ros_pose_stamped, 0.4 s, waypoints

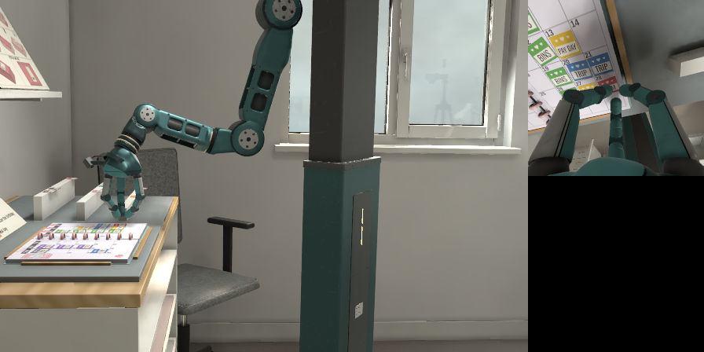R 335 315 914, 0 0 -100, -18 -98 0, 13, tips 0 -15 152, 13 7 153, -13 7 152. Base. Camera -799 1478 1205, 52 -84 -12, -85 -53 2
pose: {position: {x: 0.3351, y: 0.3155, z: 0.9141}, orientation: {x: 0.996, y: -0.093, z: 0.002, w: 0.000}}
gripper: {position: 0.0134}
thumb: {thumb_x: 0.0000, thumb_y: -0.0152, thumb_z: 0.1524}
index: {index_x: 0.0129, index_y: 0.0074, index_z: 0.1528}
middle: {middle_x: -0.0129, middle_y: 0.0075, middle_z: 0.1522}
base: {forward: 0.0000, left: 0.0000, turn_left: 0.000}

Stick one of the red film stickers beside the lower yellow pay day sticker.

pose: {position: {x: 0.3335, y: 0.3158, z: 0.9009}, orientation: {x: 0.994, y: -0.113, z: 0.005, w: -0.002}}
gripper: {position: 0.0138}
thumb: {thumb_x: 0.0000, thumb_y: -0.0151, thumb_z: 0.1524}
index: {index_x: 0.0127, index_y: 0.0076, index_z: 0.1528}
middle: {middle_x: -0.0133, middle_y: 0.0072, middle_z: 0.1522}
